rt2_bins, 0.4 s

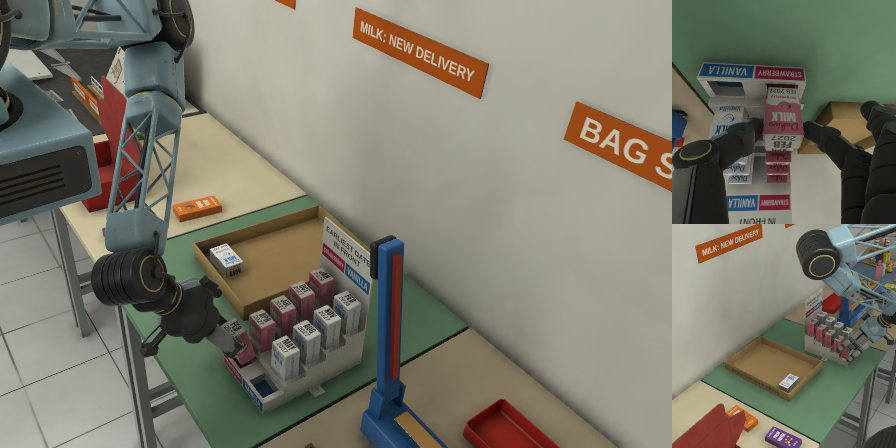R 399 -20 113, 61 0 -79, 6 100 4, 41, tips 0 -34 176, 30 95 176, 0 30 178, -30 94 176. Camera -39 -698 925, 59 57 -57, 73 -67 8

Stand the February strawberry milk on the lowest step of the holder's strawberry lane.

0 131 128 120 129 146 128 212 128 128 128 128 128 128 128 128 128 128 128 128
